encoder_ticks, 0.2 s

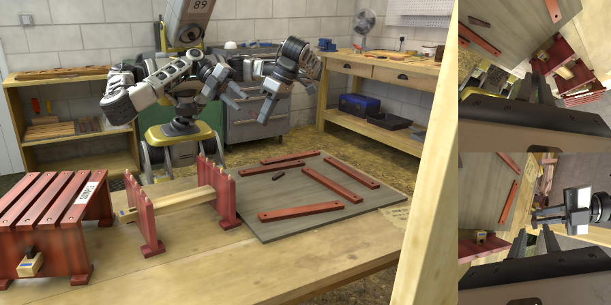R joints 83 14 -69 130 -141 96 -31, 396 67 322, 74 43 -51, 33 44 84, 32. L joints 93 33 -72 81 -69 101 89, 466 107 284, -18 -35 -92, 58 -79 19, 14. Torso joints 324. Base. Camera 1317 -362 580, -85 36 -38, 39 92 -2
2998,2206,1266,3522,439,3141,1696,32,3104,2425,1234,2974,1263,3192,3059,14,324,0,0,2048

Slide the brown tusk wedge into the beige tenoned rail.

2991,2210,1255,3513,422,3121,1689,32,3103,2425,1234,2974,1262,3192,3058,0,324,0,0,2048
